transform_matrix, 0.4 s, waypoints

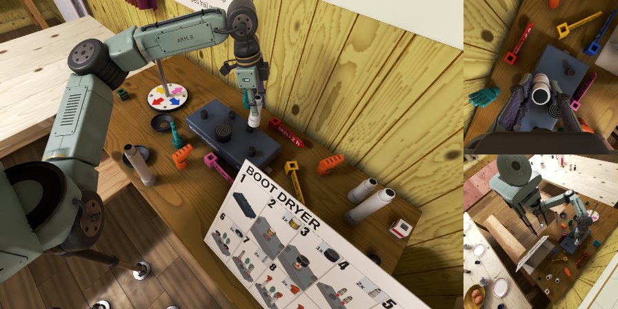R 769 -15 186, 11 -22 -97, -89 -45 0, 32. Base. Camera 359 -308 647, 41 39 -82, 71 -71 2
matrix: 0.439 -0.892 0.112 0.769 -0.865 -0.453 -0.216 -0.015 0.244 -0.002 -0.970 0.186; gripper: 0.032
base: 0.000 0.000 0.000

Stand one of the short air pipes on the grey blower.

matrix: 0.440 -0.892 0.106 0.770 -0.864 -0.452 -0.219 0.000 0.244 0.004 -0.970 0.176; gripper: 0.021
